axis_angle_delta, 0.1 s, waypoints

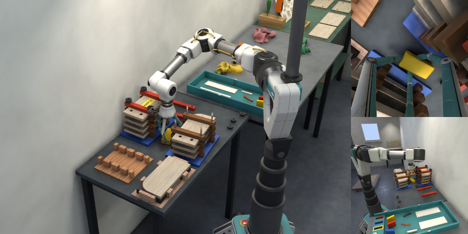R 473 -267 29, 0 0 -100, -41 -91 0, 47, tips 0 -27 198, 27 17 199, -27 17 199. Base. Camera 631 1566 1437, -9 -82 -57, -99 11 0

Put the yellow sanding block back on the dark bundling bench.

position: 0.0 0.0 -0.2; rotation: -0.18 -0.94 -0.30 0.1; gripper: 3.2; thumb: 0.0 2.8 -0.9; index: -5.7 -2.4 -2.9; middle: 5.7 -2.5 -3.0
base: 0.0 -0.1 0.0
